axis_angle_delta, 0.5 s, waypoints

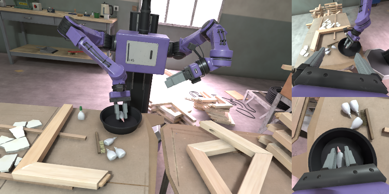R 542 -77 57, 48 18 -86, 34 -94 0, 28. L 602 109 285, -5 -82 -57, -95 22 -24, 94. Camera 1249 -31 545, -88 7 -46, 2 99 11

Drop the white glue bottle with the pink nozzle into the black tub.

right position: -0.7 0.1 -2.9; rotation: 0.08 0.06 0.99 0.5; gripper: 5.6
left position: 0.0 0.0 0.0
